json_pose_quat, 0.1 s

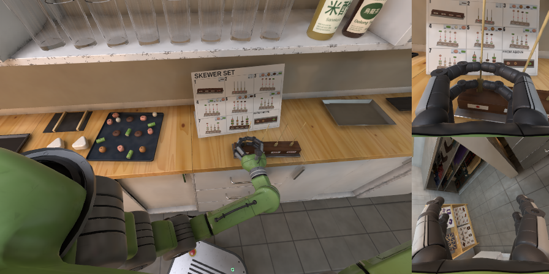R 215 -616 100, -44 -61 -66, -1 74 -67, 126, tips 18 -74 147, 18 74 147, -18 74 147, -18 -74 147. L 563 9 84, 89 46 -5, 46 -89 1, 0, tips 19 7 131, 18 -6 131, -18 -11 131, -18 12 130. Base. Head 19 52. Camera 103 23 659, 58 21 -79, 33 -94 0
{"right": {"position": [0.215, -0.616, 0.100], "rotation": [0.214, -0.077, -0.907, 0.353], "gripper": 0.126, "thumb": [0.018, -0.074, 0.147], "index": [0.018, 0.074, 0.147], "middle": [-0.018, 0.074, 0.147], "ring": [-0.018, -0.074, 0.147]}, "left": {"position": [0.563, 0.009, 0.084], "rotation": [0.157, -0.702, -0.175, -0.672], "gripper": 0.000, "thumb": [0.019, 0.007, 0.131], "index": [0.018, -0.006, 0.131], "middle": [-0.018, -0.011, 0.131], "ring": [-0.018, 0.012, 0.130]}, "base": [0.000, 0.000, 0.000], "head": [0.340, 0.912]}

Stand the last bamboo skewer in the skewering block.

{"left": {"position": [0.564, 0.009, 0.078], "rotation": [0.157, -0.703, -0.175, -0.671], "thumb": [0.018, -0.001, 0.126], "index": [0.018, 0.006, 0.124], "middle": [-0.018, 0.004, 0.122], "ring": [-0.018, -0.004, 0.120]}, "head": [0.342, 0.912]}
